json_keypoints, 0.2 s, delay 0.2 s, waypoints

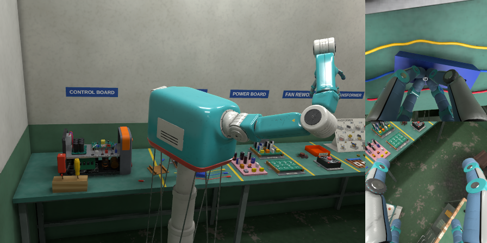R 329 -453 792, 67 9 -74, -31 -87 -38, 126, tips 0 -73 123, 72 0 123, 0 72 123, -72 0 123. L 376 313 37, 0 1 -100, 97 24 1, 7, tips 0 9 124, 10 0 124, 0 -12 124, -10 0 124. Base. Camera -954 -1001 1011, 63 70 -32, 76 -65 8
{"right": {"points": [249.1, -463.9, 880.7, 352.0, -389.7, 820.2, 307.0, -516.9, 764.2], "thumb": [0.0, -72.6, 123.2], "index": [72.4, 0.0, 123.3], "middle": [0.0, 72.4, 123.3], "ring": [-72.4, 0.0, 123.3]}, "left": {"points": [375.5, 311.9, 157.0, 389.3, 316.0, 37.1, 362.7, 309.5, 36.9], "thumb": [0.0, 9.0, 123.6], "index": [10.3, 0.0, 123.8], "middle": [0.0, -11.8, 123.7], "ring": [-9.9, 0.0, 123.7]}, "base": [0.0, 0.0, 0.000]}

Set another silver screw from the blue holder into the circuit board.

{"right": {"points": [248.9, -462.9, 880.7, 352.5, -389.6, 820.4, 306.5, -516.4, 764.2], "middle": [0.0, 72.3, 123.3]}, "left": {"points": [374.7, 312.7, 155.6, 386.3, 315.4, 35.8, 366.8, 310.8, 35.5], "thumb": [0.0, 4.7, 121.7], "index": [3.9, 0.0, 121.0], "middle": [0.0, -3.8, 120.2], "ring": [-3.6, 0.0, 120.8]}, "base": [0.1, 0.0, 0.000]}
